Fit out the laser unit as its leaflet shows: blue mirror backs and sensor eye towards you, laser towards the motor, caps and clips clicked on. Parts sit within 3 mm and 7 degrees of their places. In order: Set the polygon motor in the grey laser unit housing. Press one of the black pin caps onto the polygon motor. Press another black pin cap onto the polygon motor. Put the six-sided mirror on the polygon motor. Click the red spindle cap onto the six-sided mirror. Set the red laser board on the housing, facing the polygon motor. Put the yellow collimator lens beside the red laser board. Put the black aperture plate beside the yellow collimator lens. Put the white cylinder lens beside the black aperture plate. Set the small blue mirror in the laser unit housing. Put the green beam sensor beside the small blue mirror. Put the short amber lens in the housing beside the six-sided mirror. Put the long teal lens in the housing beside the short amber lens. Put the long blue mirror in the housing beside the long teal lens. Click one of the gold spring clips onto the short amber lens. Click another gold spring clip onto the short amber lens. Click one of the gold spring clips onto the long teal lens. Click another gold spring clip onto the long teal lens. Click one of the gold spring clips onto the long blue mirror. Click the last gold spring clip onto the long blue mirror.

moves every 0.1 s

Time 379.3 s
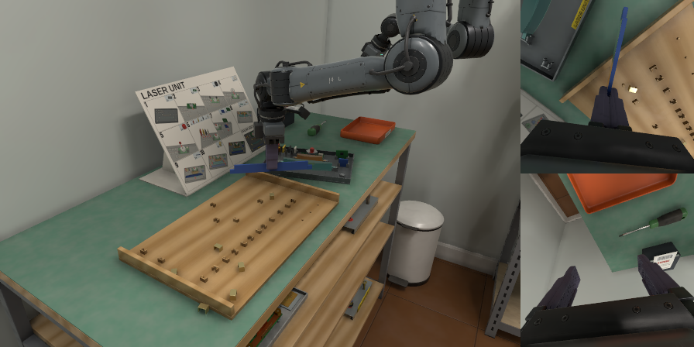C526 R594574620463588531435500424094e643529524 L509605482500600500510500400004e569528420

L546500541500521500500
L543501539500520499500
L535505533501517499500
L526510525501513500500
L515516514500508500500e482502506
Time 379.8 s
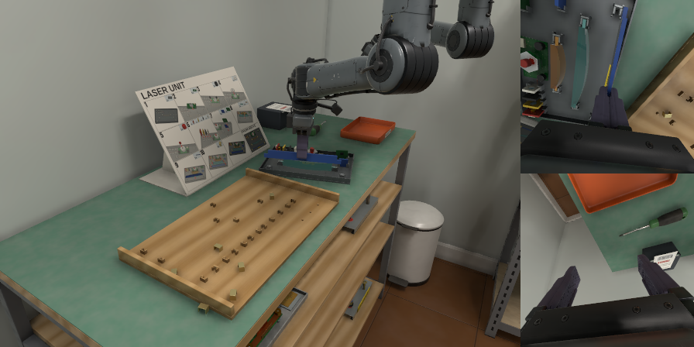C526 R595574620463588531435500424094e643529524 L530606500500600500478500403004e561528420

L506519506
L501516502
L501511500
L499505500
hold
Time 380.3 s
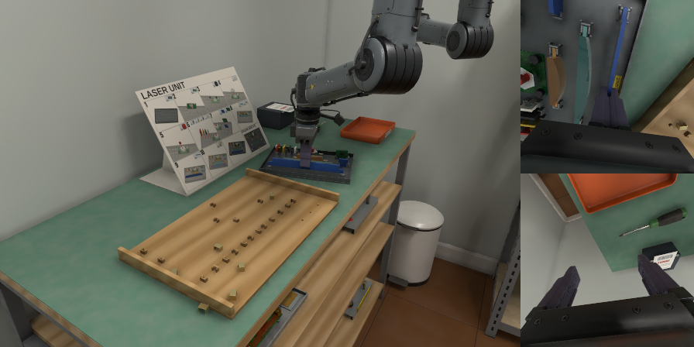C526 R594574620463588531435500424094e643530524 L532615503500600500473500404004e556529423

hold
hold
L500501500500501500500
L500503500
L500505500500501500500
L500506500
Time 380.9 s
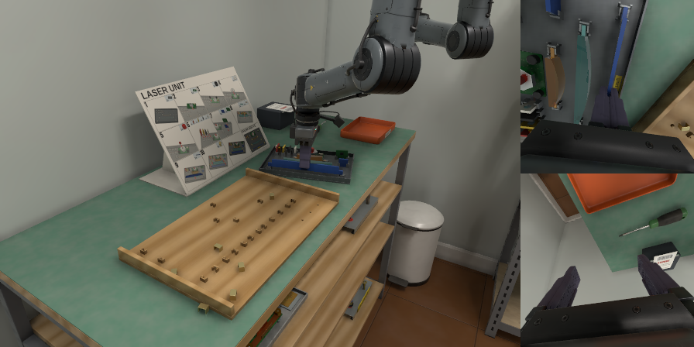C526 R594574620463588531435500424094e643530524 L532616503500600500472500404004e555529423

L500506500
L500507500
L500505500
L500504500
hold
